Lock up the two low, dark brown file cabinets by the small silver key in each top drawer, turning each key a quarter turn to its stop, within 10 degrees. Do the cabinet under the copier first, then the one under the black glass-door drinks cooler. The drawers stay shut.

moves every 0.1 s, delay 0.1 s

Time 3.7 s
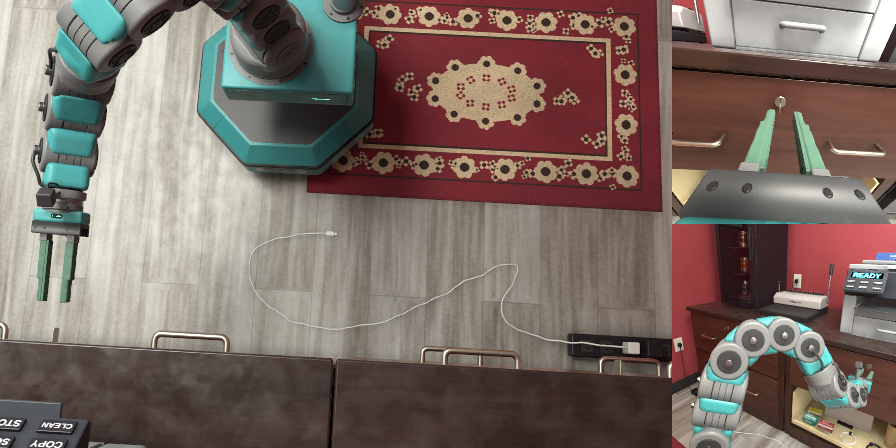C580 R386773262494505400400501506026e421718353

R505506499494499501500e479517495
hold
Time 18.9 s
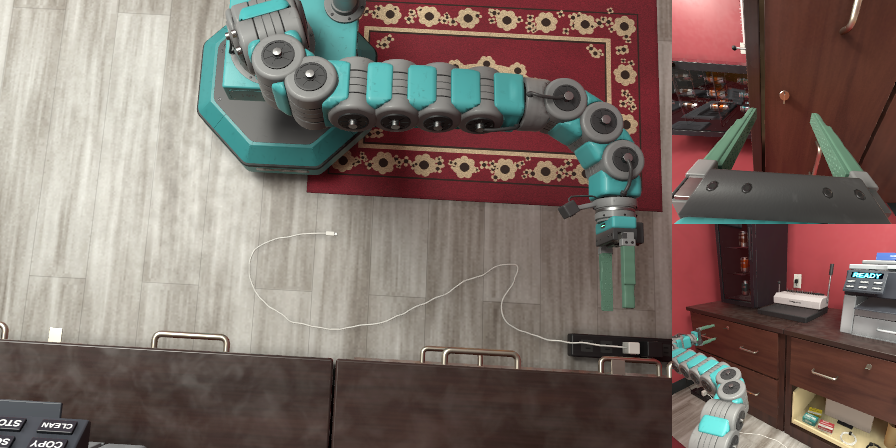C580 R618774262496499400503600499080e566772352

R502502511e496481512
R502500509e496483510
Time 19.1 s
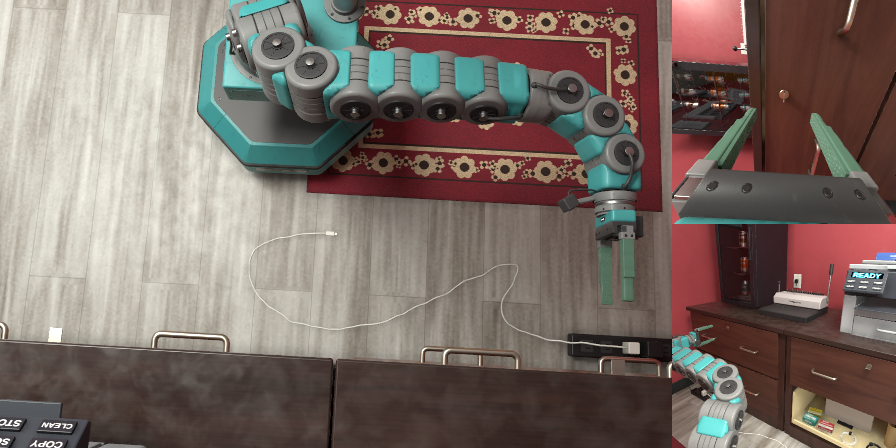C580 R618774265496500400503600500080e567769355

R502501505e494490504
Re493493500
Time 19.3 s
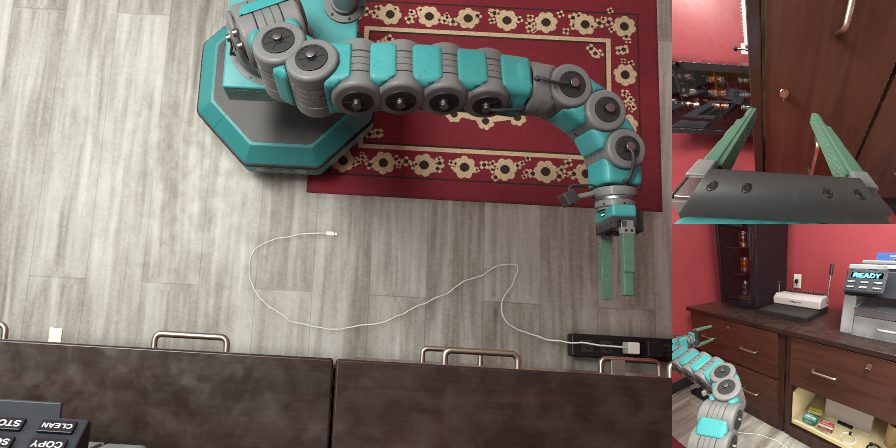C580 R618774266496500400503600500080e567768356

hold
hold
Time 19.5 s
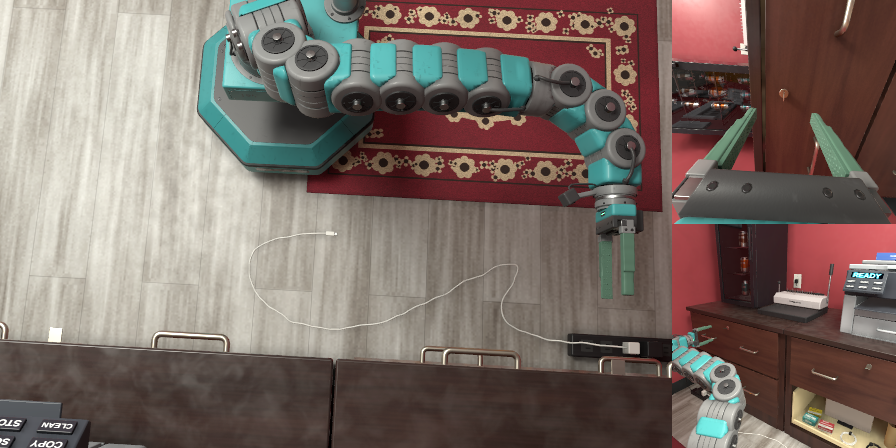C580 R618774266495500400503600500080e567768356

hold
hold
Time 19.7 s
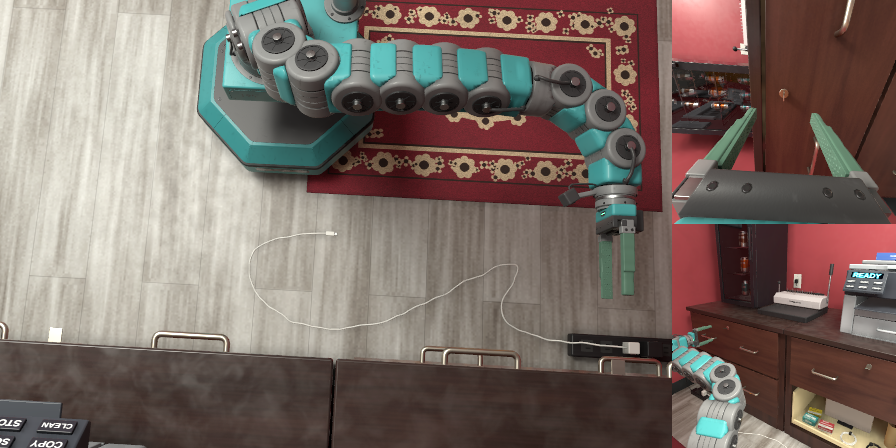C580 R618774266495500400503600500080e567768356

hold
hold
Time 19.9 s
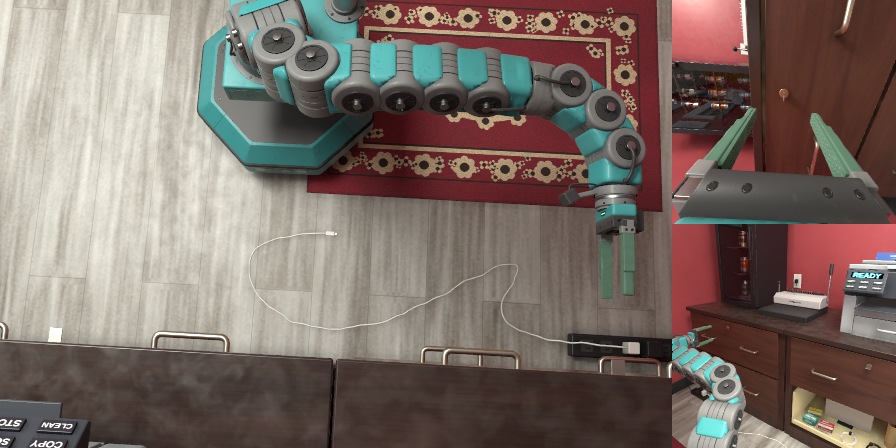C580 R618774266495500400503600500080e567768356

hold
hold
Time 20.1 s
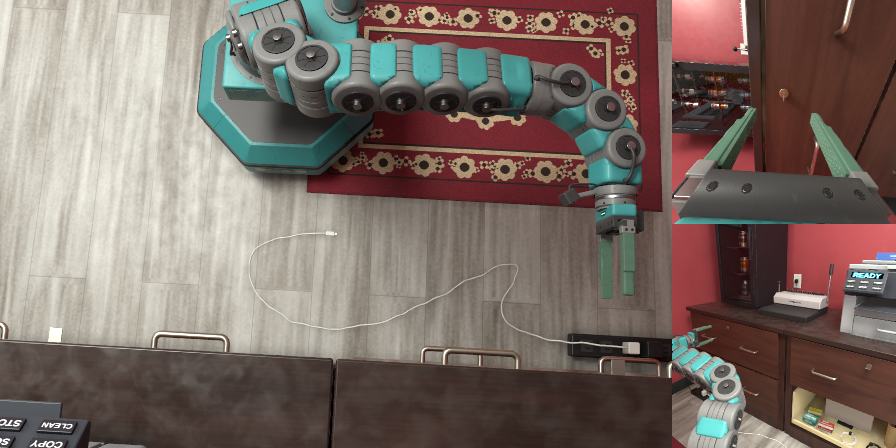C580 R618774266495500400503600500080e567768356

done
